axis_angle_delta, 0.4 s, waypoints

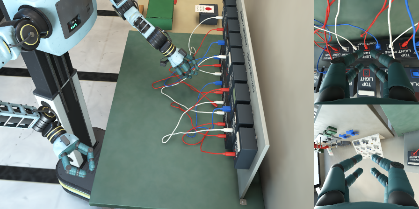R 353 -421 226, 87 -32 -37, 35 94 1, 18, tips 19 -17 131, 19 17 131, -19 17 131, -19 -17 131. L 509 194 166, 74 9 -67, -12 99 0, 13, tips 19 15 131, 19 -14 131, -19 -14 131, -19 14 131. Base. Camera 749 -775 1112, -25 59 -76, 92 39 0

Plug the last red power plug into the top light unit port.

right position: 0.0 0.0 0.0; gripper: 1.8; index: 0.0 0.0 0.0; middle: 0.0 -0.1 0.0; ring: 0.0 0.0 0.0
left position: -3.8 0.6 -3.8; rotation: -0.08 0.51 -0.86 7.9; gripper: 1.3; thumb: 0.0 0.0 0.0; index: 0.0 0.0 0.0; middle: 0.0 0.0 0.0; ring: 0.0 0.0 0.0
